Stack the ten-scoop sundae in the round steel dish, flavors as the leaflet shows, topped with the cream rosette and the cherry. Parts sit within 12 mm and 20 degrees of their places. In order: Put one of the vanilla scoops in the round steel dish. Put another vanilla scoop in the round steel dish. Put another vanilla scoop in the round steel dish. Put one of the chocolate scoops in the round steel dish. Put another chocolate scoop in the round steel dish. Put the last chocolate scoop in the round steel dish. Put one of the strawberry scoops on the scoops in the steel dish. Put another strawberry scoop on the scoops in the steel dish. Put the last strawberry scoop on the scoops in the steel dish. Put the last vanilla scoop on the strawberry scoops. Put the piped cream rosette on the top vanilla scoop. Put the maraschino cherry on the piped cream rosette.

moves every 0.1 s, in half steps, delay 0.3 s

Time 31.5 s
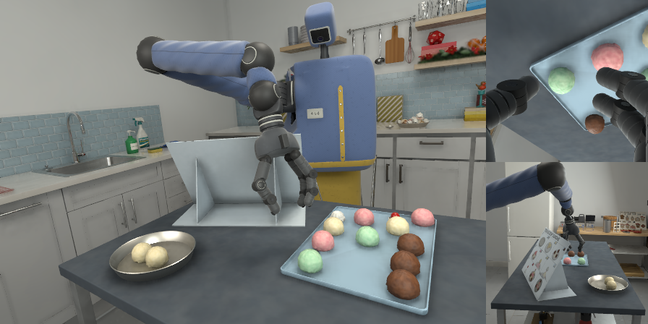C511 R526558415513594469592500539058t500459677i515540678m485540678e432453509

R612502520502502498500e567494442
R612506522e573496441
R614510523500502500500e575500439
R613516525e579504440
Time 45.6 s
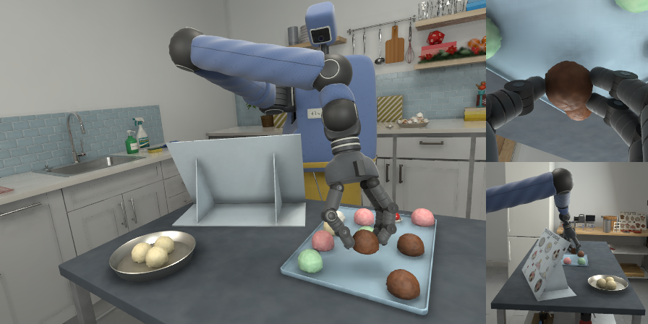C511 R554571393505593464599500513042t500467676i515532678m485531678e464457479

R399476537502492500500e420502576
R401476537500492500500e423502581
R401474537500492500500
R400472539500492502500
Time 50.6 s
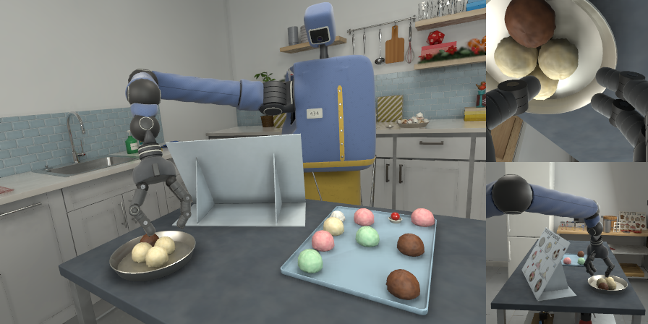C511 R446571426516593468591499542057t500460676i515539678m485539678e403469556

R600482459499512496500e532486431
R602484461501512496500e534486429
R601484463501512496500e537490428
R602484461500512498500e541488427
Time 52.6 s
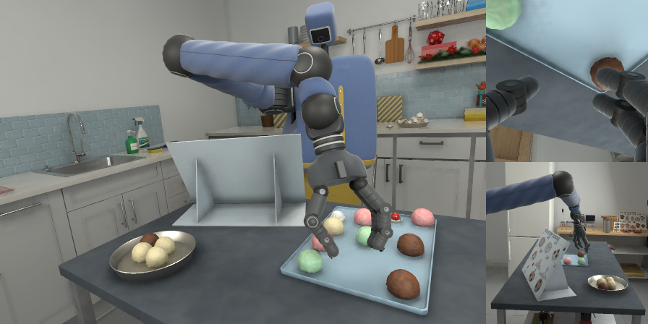C511 R550569378510593465599488499059t500459676i515540678m485540678e463461478

R522506492
R506500499
hold
hold
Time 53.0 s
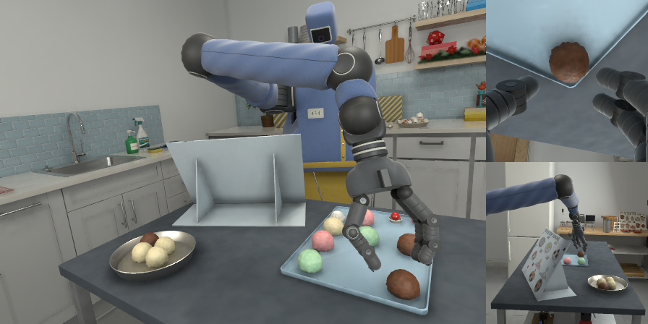C511 R564572371510593465599488496059t500459676i515540678m485540678e477464470

R504516501
R504534503
R504540503
R502532502
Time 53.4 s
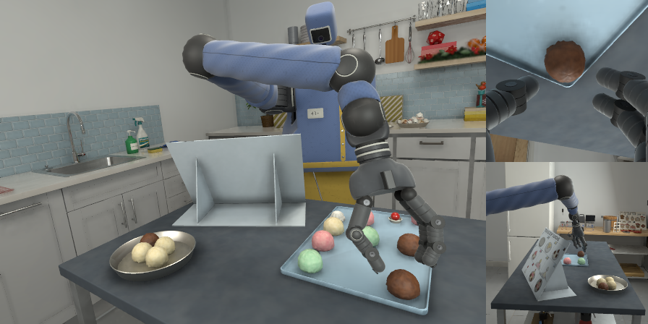C511 R565572370510593465599487496059t500459676i515540678m485540678e477465470

R502522502e501516496
R502512502e500508498
R504504503
hold
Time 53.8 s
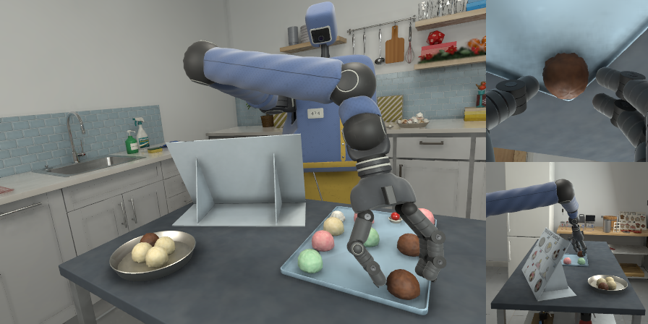C511 R565580370510593465599487496059t500459676i515540678m485540678e477469468

hold
hold
R502500502t500508501i500491500m500492501
R502504502t500511501i500488500m500489501
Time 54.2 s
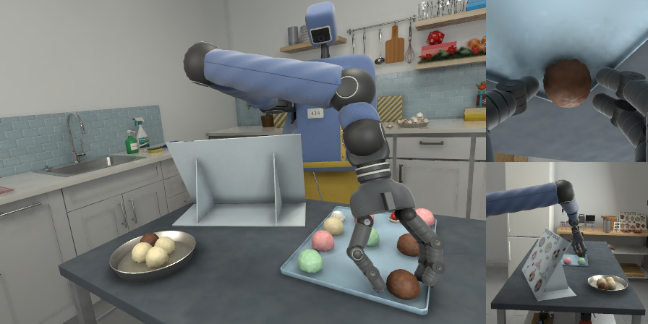C511 R565582371510593465599487496059t500459676i515540678m485540678e477470468

R502504502t500512500i500488500m500488500
R502502500t500503499i500498499m500498499
Rt500504498i500496499m500498499
Rt500507497i500494498m500496498
hold
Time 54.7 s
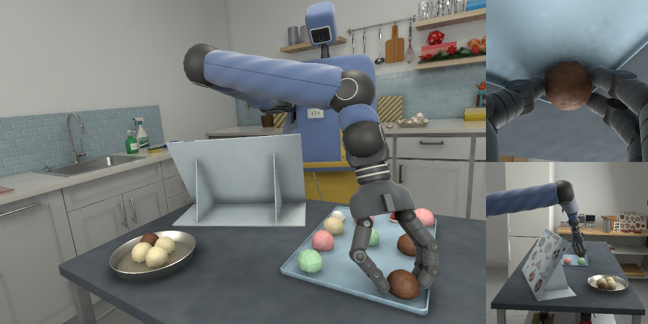C511 R565583371510593465599487496043t500466677i515532679m485532679e477470468

R502496502t500508498i500493498m500494498
R497482505498502500500m500495499
R488462510498506500500
R464444519500514500500
R439436529500524500500e462466529
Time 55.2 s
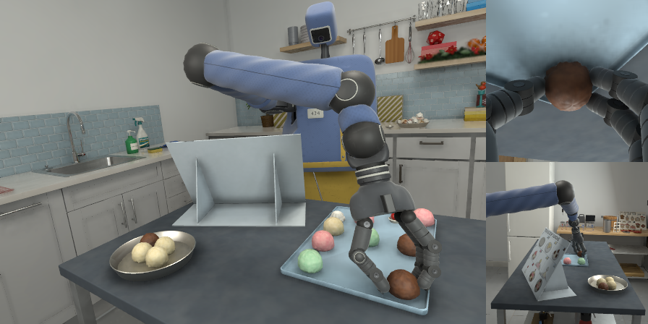C511 R565583371510593465599487496042t500467676i515532678m485532678e477471468

R421442537500532500500e452464537
R410450541502536500500e449470539
R408458543502538500500e449478539
R408464545502538502500e451482539
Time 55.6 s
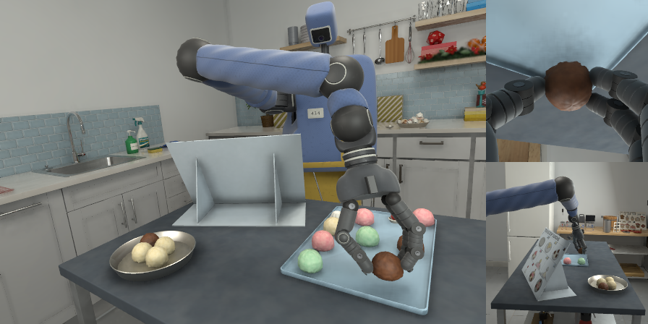C511 R559575373508593463598487488042t500467676i515532678m485532678e471465473

R408468545502538502500e456484538
R408470543502540502500e458484537
R408472543502540500500e462480537
R410476543502540500500e474458540
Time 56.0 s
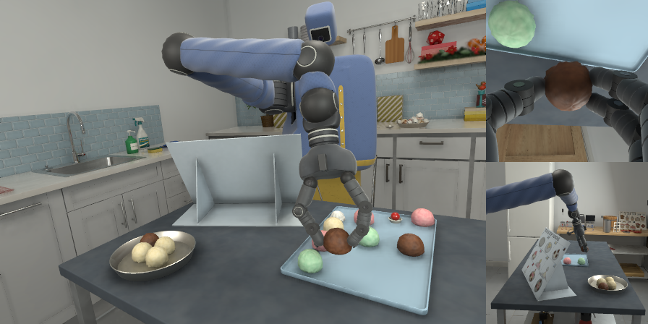C511 R540565382499593462592486463042t500467676i515532678m485532678e459459482

R410476541502540502500e480456537
R413474540502540502500e485454536
R412478542502540500500e484456538
R410480541502540500500e478470538
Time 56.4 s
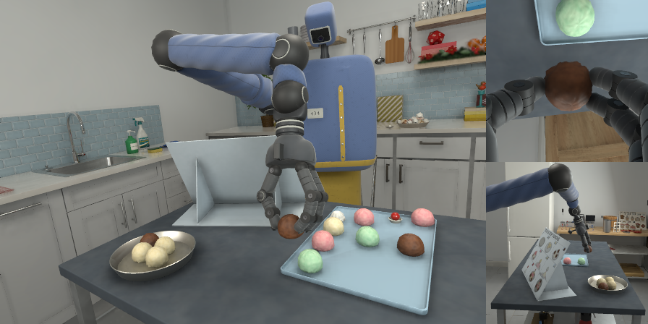C511 R517559392487593465576486436042t500467676i515532678m485531678e450452491

R408484543502538502500e480472537
R406490543502538502500e485470536
R406498543502540502500e479484533
R406510544502540500500e467508530
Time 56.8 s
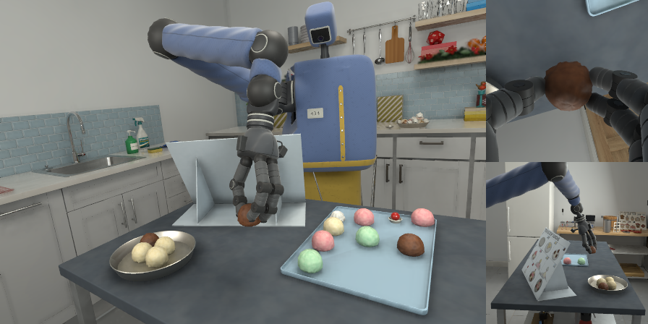C511 R499555399479593469557486419042t500467676i515532678m485531678e445443500

R404522544502538500500e462522527
R406530544502538502500e462528525
R415544540500534502500e468536516
R428552533500530502500e474538509
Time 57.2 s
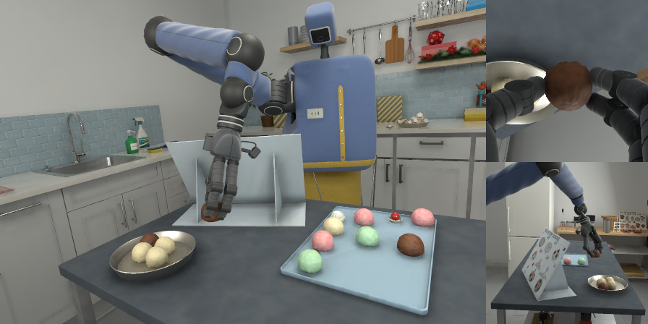C511 R476555409470593478528487405042t500467676i515532678m485531678e440440508

R455552522502524502500
R479542512502516502500
R495524505500508502500
hold
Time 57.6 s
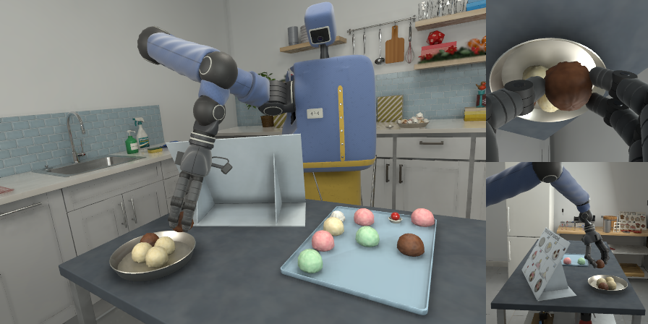C511 R457565417466593487503487401042t500467676i515532678m485531678e433446513

hold
hold
R504516501
R504534501
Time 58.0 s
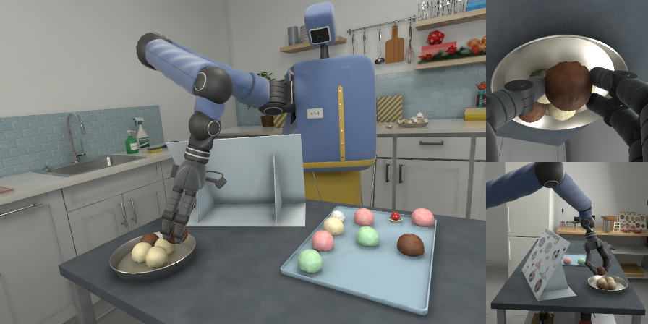C511 R454571419464593490496487401042t500467676i515532678m485531678e432449512

R502540500
R502534500
R504524503e500516492
R504518503t500506499i500495499m500496499e499512494
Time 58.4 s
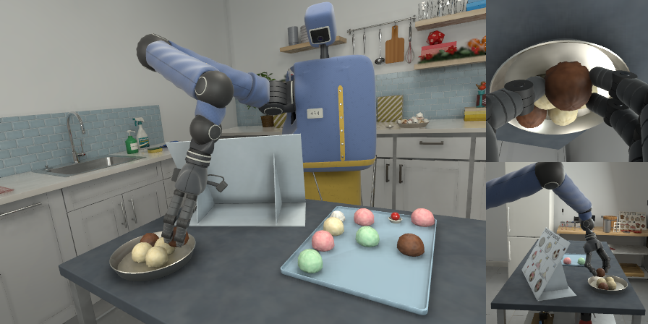C511 R454575419464593490496487401042t500467676i515532678m485531678e432452510

R504510503t500502500i500498500m500499500e499510496
R502506502t500499500i500501500m500501500
R502500500t500498500i500502500m500502500
Rt500498500i500503500m500503500
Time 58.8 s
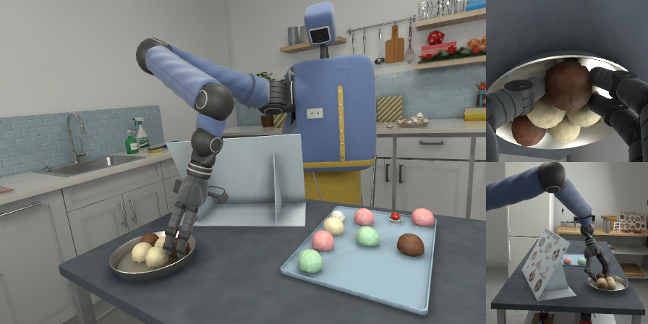C511 R454582419464593490496487401042t500467676i515532678m485531678e432455509

hold
hold
Ri500503500
hold
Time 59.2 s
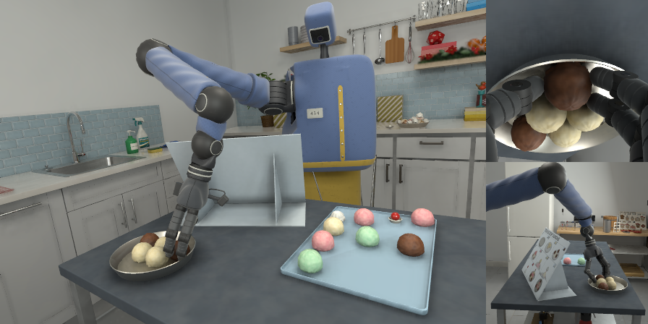C511 R454583419464593489496487401047t500464677i515533678m485534678e432455509

R504494501
R510480500500498500500i500504500
R520462500500494500500
R545448497502486500500
R570444496502478500500t500496500i500503500m500504500e525468489
R593450492502472502500t500495500i500503500m500505500e535466478
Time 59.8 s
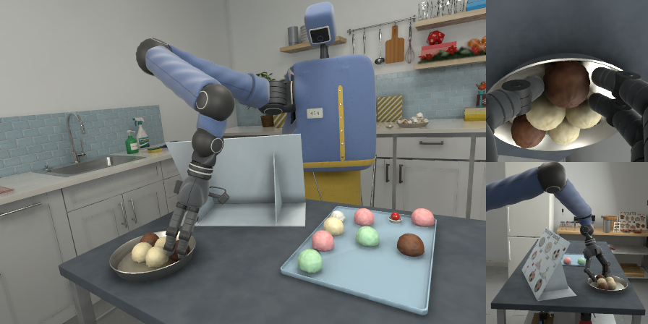C511 R454581419464593489496487401048t500464677i515535678m485535678e432455509

R602458490504468503500t500495500e538472473
R606466488504466503500e539478469
R608472489504464501500e538478471
R608478491502464500500e539484469
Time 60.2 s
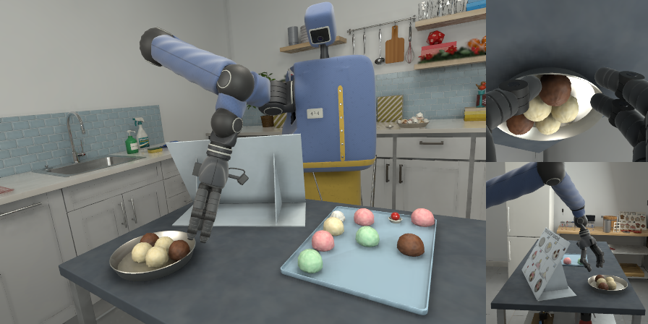C511 R470570417465592484514488402056t500460677i515539678m485538678e437447507

R608480491502462500500e538486471
R606482490504462501500e541488469
R606484490504462501500e541490469
R604486490502462500500e541492469
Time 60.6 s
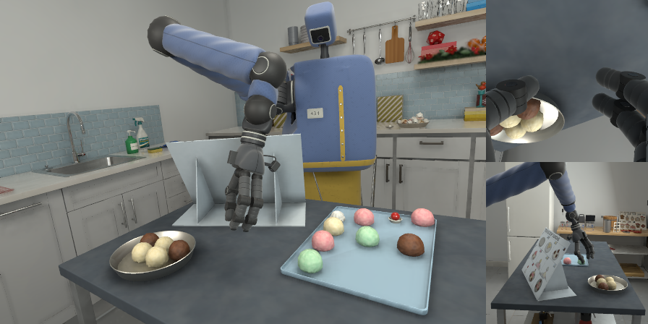C511 R493565415469592477540491409058t500459677i515539678m485539678e446442501

R604486490502462500500e540494471
R604486490502462500500e543496470
R604488490502462502500e543496470
R604488490502462500500e547496471
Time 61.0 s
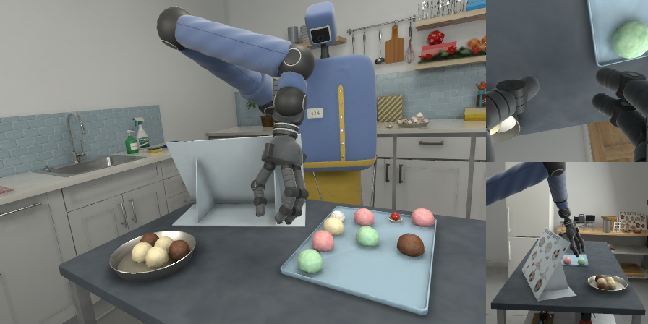C511 R515562412475593471564493423058t500459677i515539678m485539678e456438494

R604490490502462500500
R604490488502462500500
R607490486502462500500e549502469
R609494487502462500500e557500469
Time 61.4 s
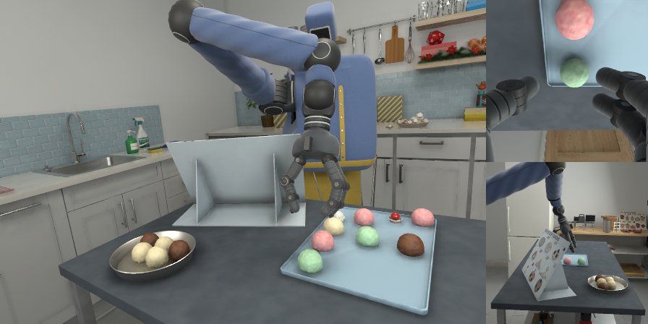C511 R537560410482593467583496444058t500459677i515539678m485539678e467435488

R611498487502464500500e557504469
R610508489502464500500e558514465
R606516488502466500500e558520463
R596530488502468500500e556528462
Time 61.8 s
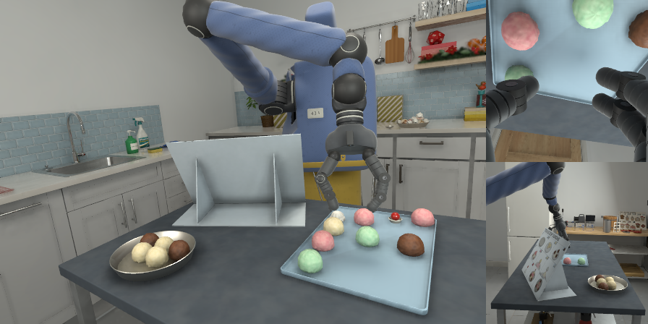C511 R560559407491593465595498469058t500459677i515539678m485540678e479434481

R584542490500472500500
R554546494500478500500
R527542499500484500500
R508522502
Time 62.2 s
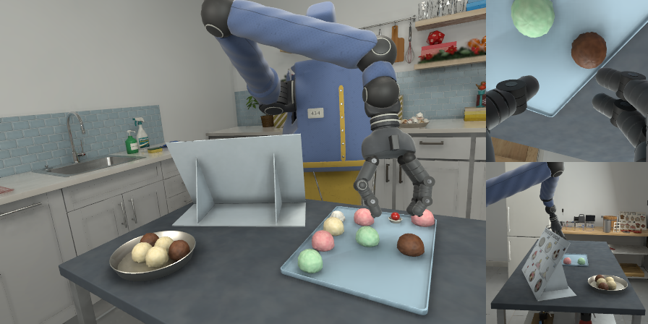C511 R582564404498594466600500493058t500459677i515539678m485540678e493437474

R504506503
hold
hold
R502518500
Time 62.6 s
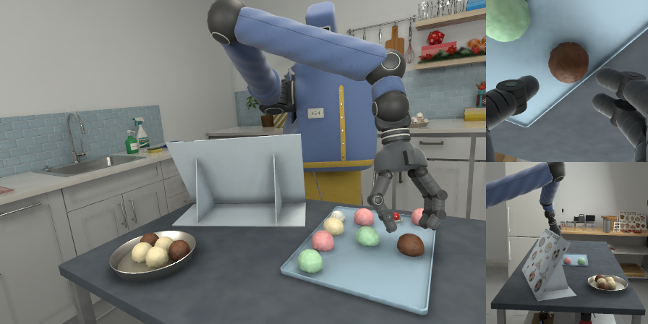C511 R587572404500594466600500502058t500459677i515539678m485540678e497443470

R500536500
R502540500e502528488
R502532500e504520491
R504522503
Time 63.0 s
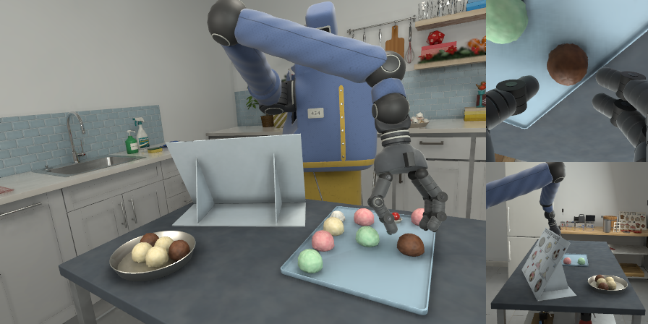C511 R587574404501594466600500502058t500459677i515539678m485540678e497444469

R502512502
R502506502
hold
hold
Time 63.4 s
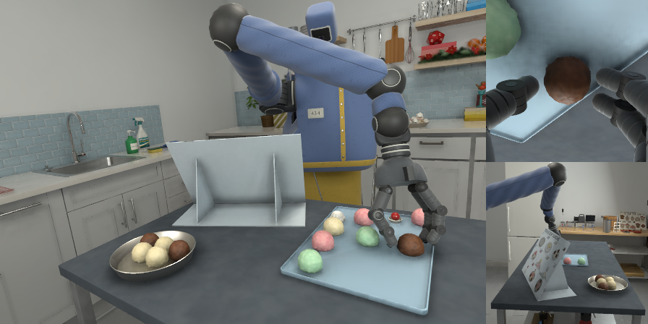C511 R587581404501594466600500502058t500459677i515539678m485540678e498448467

hold
R502500500t500508500i500492500m500492500
R502502500t500512500i500489500m500488500
R502504502t500512500i500489500m500488500
R502504502t500502499i500499500m500499500
Rt500503498i500498499m500499499
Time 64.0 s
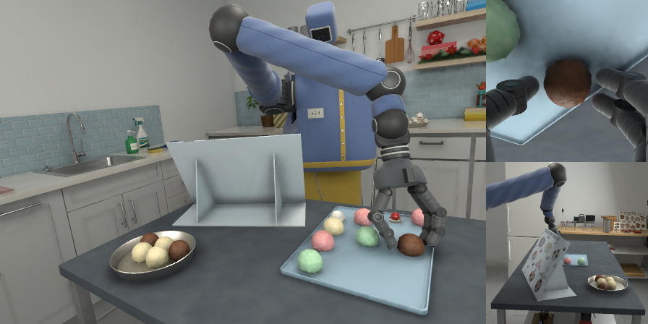C511 R587582403501594466600500502056t500460677i515538678m485538678e498449467

Rt500506498i500496499m500497499
Rm500496499
R502498502t500507499i500494499m500495499
R496484501
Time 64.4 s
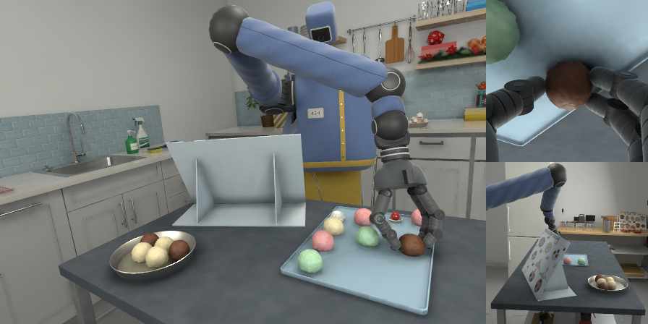C511 R587582403501594466600500502043t500467676i515532678m485532678e498450467

R487466502m500494499
R461452500t500507498i500493499
R434446501e440468535
R414452501500504500500e429472541
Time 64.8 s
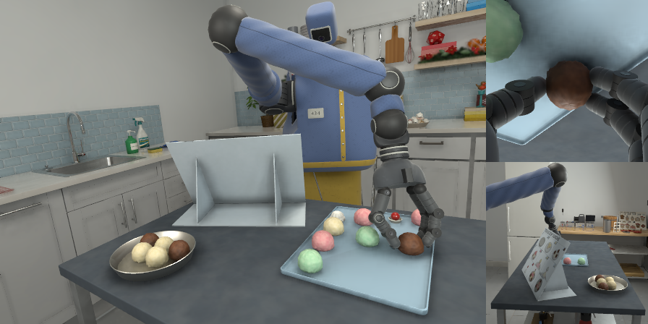C511 R586581403501594466600500502041t500468676i515532678m485531678e497449467

R406462500500508500500e426480542
R400472499502512500500e427490541
R398474498502514500500e431492541
R398476500500516502500e433496540
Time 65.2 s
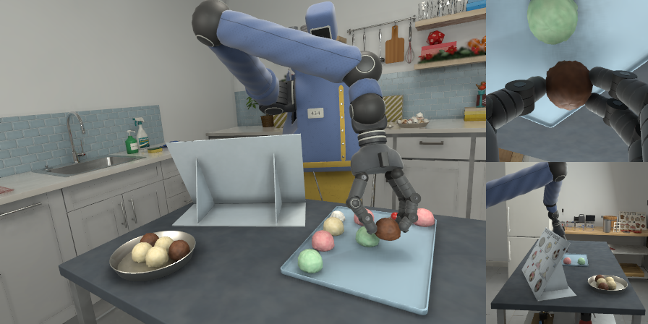C511 R571571403500594466600500500041t500468676i515532678m485531678e486442474

R398478500500516502500e437496541
R398480498500518500500e441496541
R398478498500518500500
R398476498500518502500
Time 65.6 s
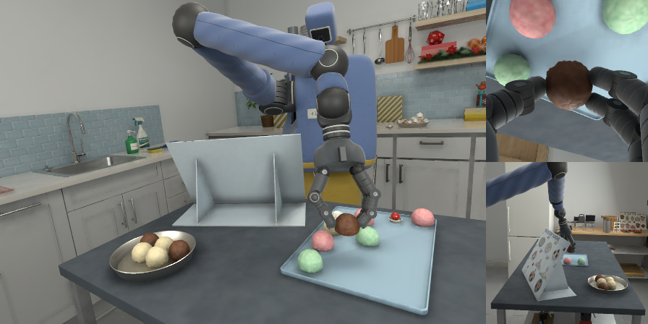C511 R549566403497594466599500490041t500468676i515531678m485531678e470440483

R398476498502520502500e451500539
R399476496502520502500e456496538
R399474496500520502500e458498539
R399474496500520502500e457500540
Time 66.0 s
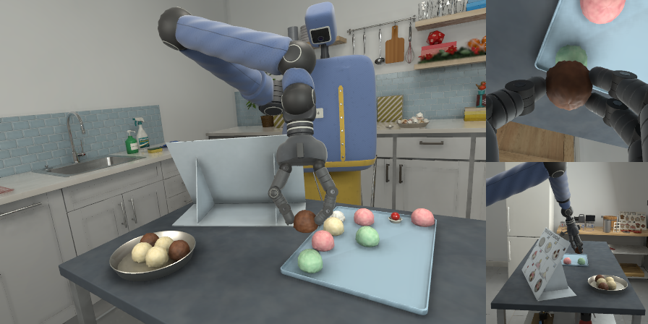C511 R526562402493594467597499477041t500468676i515531678m485531678e457439493

R398480498500520502500e458506539
R398484500500518502500e460508537
R398488502500518502500e460510535
R397496506500520502500e461516533
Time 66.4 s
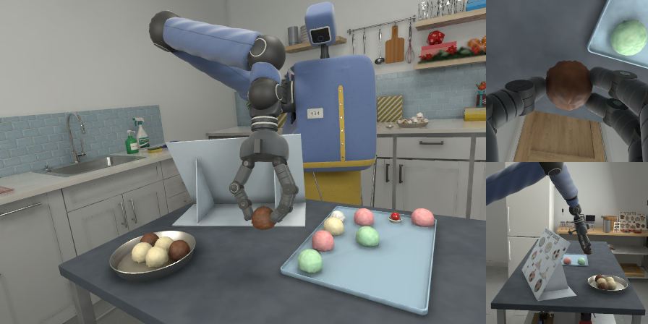C511 R506558401488594468593500464041t500468676i515531678m485531678e448438502

R396502508500520500500e463518531
R398510510500518500500e463522531
R398514510500518502500e462530529
R400518513500518502500e452554527
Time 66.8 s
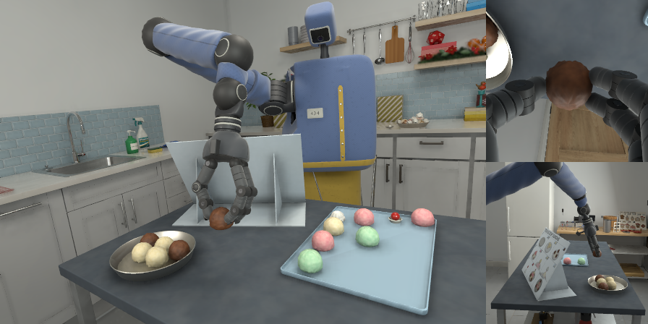C511 R481556401484594470587500450041t500468676i515531678m485531678e439439510

R402520513500516502500e452560527
R399524515500516502500e462544527
R401526515500516502500e471532525
R407526514500512502500
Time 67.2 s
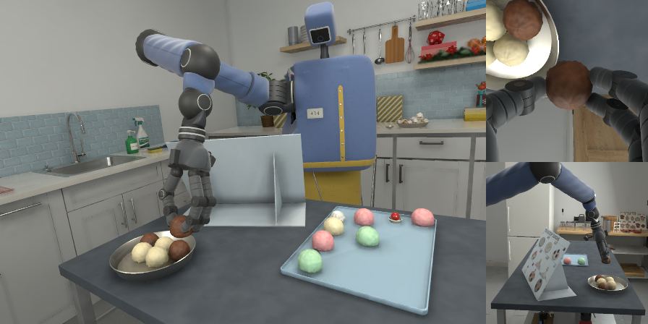C511 R459560403480594473580499439041t500468676i515531678m485531678e430446517

R416528514500508502500e464556526
R435526511500506502500e467558522
R453520509e481534513
R481508504
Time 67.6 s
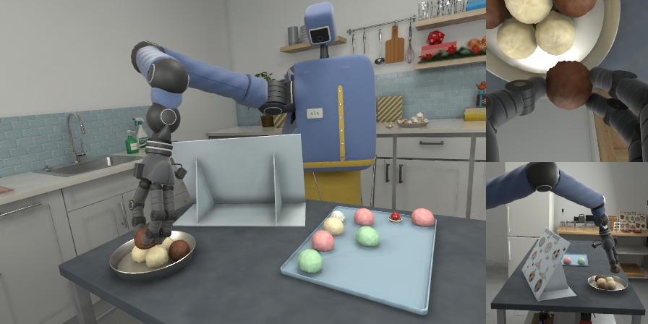C511 R437567406477594475573500432041t500468676i515531678m485531678e422453523

hold
hold
hold
R502516500
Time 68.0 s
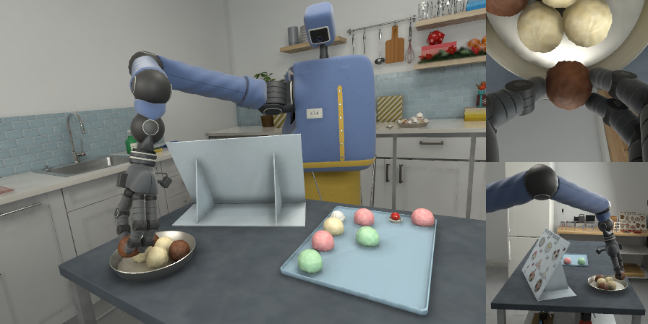C511 R429571407477594476572500431041t500468676i515531678m485531678e418460527

R504534501
R504540503
R504532503
R504526503
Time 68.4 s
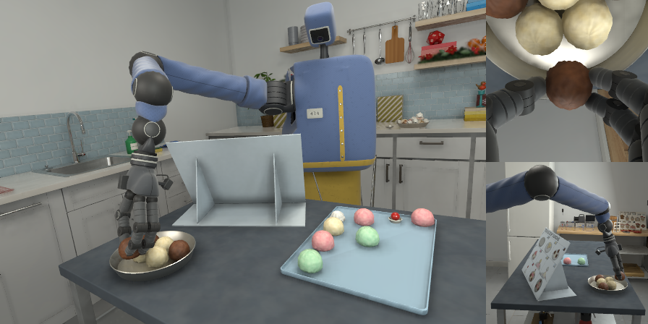C511 R429573407476594476572500431041t500468676i515531678m485531678e418461527

R504518503t500505499i500495498m500496499
R504510501t500502500i500498500m500499500
R504504501t500499500i500501500m500501500e496518499
R502500502t500498500i500502500m500502500
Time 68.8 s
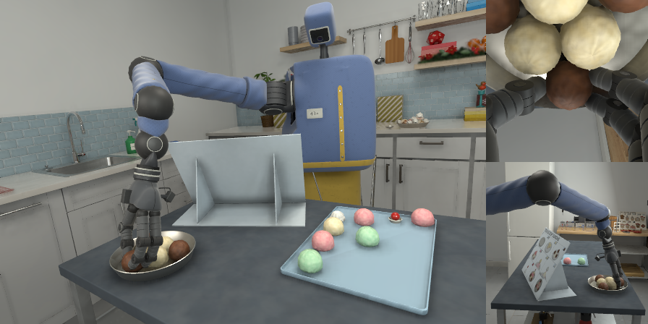C511 R429580407476594476572500431041t500468676i515531678m485531678e417465525

Rt500497500i500503500m500503500
Rt500498500
hold
hold
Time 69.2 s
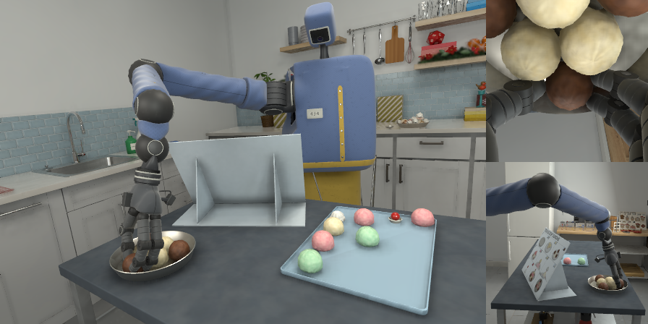C511 R429582407476594476572500431045t500466676i515533678m485533678e417467525

R508480502
R518462502500498500500t500499500
R542446504500496500500m500501500
R566444507500492500500t500496500i500504500m500504500
R588450507500486500500t500495500i500505500m500506500e512474492
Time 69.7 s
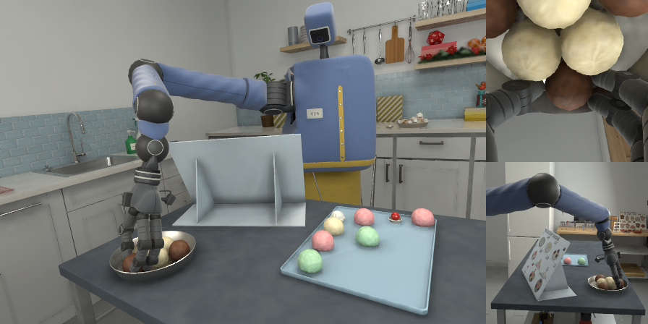C511 R429581407476594476572500431048t500464676i515535678m485534678e417467525

R598460509502478500500e515476487
R602470510502474500500e513482486
R604476510502472498500m500501500e513488484
R606482509502472498500t500499500e514490482
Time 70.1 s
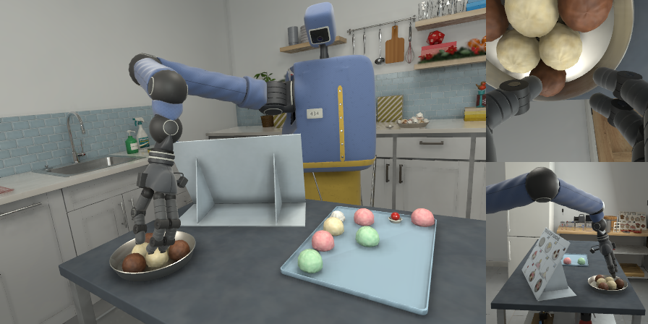C511 R442571408478594474576500435054t500461676i515537678m485537678e418461525

R608484509500470498500e516490481
R608486509500470498500e516492479
R606490509500468498500e519492475
R607492507502468498500
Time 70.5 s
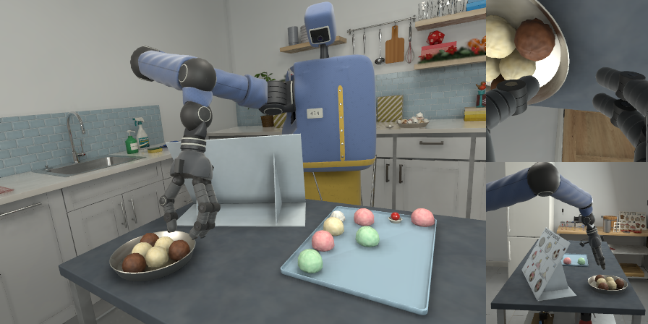C511 R464566410483594471588501452058t500459676i515539678m485540678e422457522

R609492507502468498500
R609494507500468498500
R606496509500468498500e525498468
R606496509500470498500e531492465
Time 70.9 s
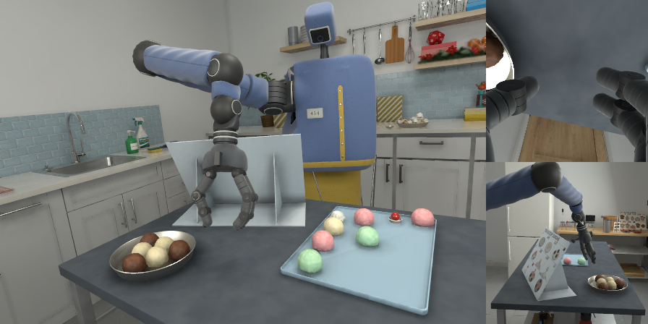C511 R486564412491594468596501473059t500459676i515539678m485540678e426454517

R608498509500472498500e534496460
R608502509500472498500e535502458
R606506509500472498500e540504455
R600516508500476498500
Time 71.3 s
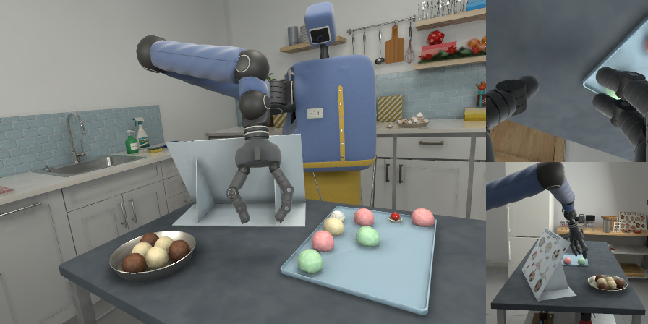C511 R509564413498595468600500496059t500459676i515539678m485540678e433452509

R591522506500482500500
R564528507500490500500
R538530505
R516518503
